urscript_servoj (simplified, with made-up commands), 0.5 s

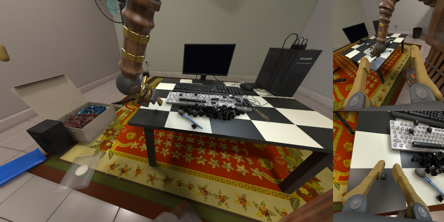R joints 104 -9 9 79 -92 -50 -33, 559 -261 458, 42 -63 -65, -84 -54 -1, 19. L joints 115 33 29 86 38 -72 57, 453 104 691, -20 -97 -12, -98 19 12, 100. Torso joints 33. Camera 139 -48 700, 71 -46 -53, -54 -84 0
right: servoj([1.8092, -0.1544, 0.1524, 1.3827, -1.6024, -0.8768, -0.5743])
right: rq_move(207)
left: servoj([2.0062, 0.5686, 0.5092, 1.4996, 0.6702, -1.2590, 0.9869])
left: rq_move(0)
set_torso([0.033])

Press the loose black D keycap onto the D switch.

right: servoj([1.8077, -0.1585, 0.1732, 1.3812, -1.5953, -0.8860, -0.5923])
left: servoj([2.0042, 0.5686, 0.5093, 1.4990, 0.6701, -1.2585, 0.9854])
